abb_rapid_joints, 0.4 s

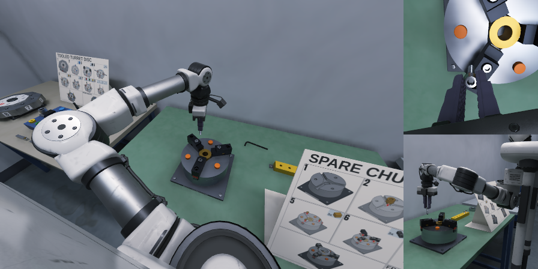R joints -80 109 82 105 69 92 -131, 670 194 224, 1 0 -100, -97 -25 -1, 15. Torso joints 668. Base. Camera 246 29 613, 67 25 -70, 35 -94 0
MoveAbsJ [-80.0,109.2,82.3,105.0,69.4,91.7,-131.2], vmax, fine, tool0;
g_MoveTo 14.9;
Set_torso [667.9];
Set_base [0.0,0.0,0.0];

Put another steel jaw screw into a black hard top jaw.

MoveAbsJ [-83.7,110.2,85.9,103.3,69.4,88.8,-153.9], vmax, fine, tool0;
g_MoveTo 0.0;
Set_base [0.0,0.1,0.0];
